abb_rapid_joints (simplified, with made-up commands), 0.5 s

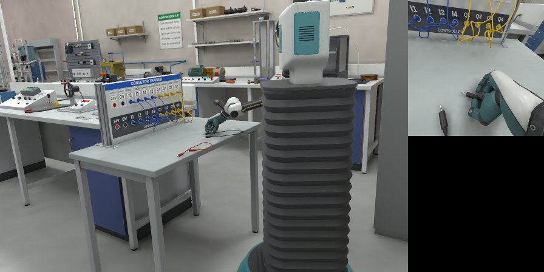R joints -9 29 83 8 -32 73, 425 -452 783, 38 30 -88, 61 -79 -1, 8, tips 18 31 106, 18 64 108, 7 43 74, -10 40 66, -21 39 60. Torso joints 432. Base. Camera 237 1453 1256, 11 -96 -25, -99 -10 -6
MoveAbsJ [-9.5,29.1,82.8,8.0,-31.7,72.8], v10, fine, tool0;
g_MoveTo 7.8;
Set_thumb [17.7,30.5,106.3];
Set_index [17.6,63.5,107.9];
Set_middle [6.7,43.1,74.1];
Set_ring [-9.7,39.9,66.2];
Set_little [-21.0,39.1,59.5];
Set_torso [431.8];
Set_base [0.0,0.0,0.0];

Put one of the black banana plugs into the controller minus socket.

MoveAbsJ [-7.9,27.6,79.8,7.5,-30.2,71.5], v30, fine, tool0;
g_MoveTo 6.9;
Set_thumb [17.0,32.6,106.8];
Set_index [17.8,61.5,108.1];
Set_middle [6.6,43.2,74.3];
Set_ring [-9.9,40.2,65.5];
Set_little [-20.8,39.0,59.6];
Set_base [0.1,0.0,0.0];
